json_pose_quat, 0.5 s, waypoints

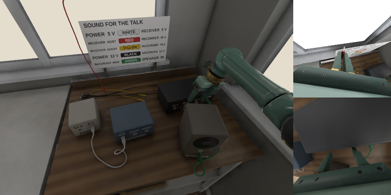R 648 -110 872, -1 26 -96, 49 -84 -23, 62. L 685 422 1249, 71 2 -71, 3 -100 0, 8. Base. Head 13 45. Camera 172 18 1313, 69 15 -70, 22 -98 0
{"right": {"position": [0.648, -0.110, 0.872], "rotation": [0.130, -0.958, -0.253, -0.030], "gripper": 0.062}, "left": {"position": [0.685, 0.422, 1.249], "rotation": [0.006, -0.923, -0.013, -0.384], "gripper": 0.008}, "base": [0.000, 0.000, 0.000], "head": [0.219, 0.781]}

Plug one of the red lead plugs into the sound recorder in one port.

{"left": {"position": [0.685, 0.421, 1.249], "gripper": 0.000}}
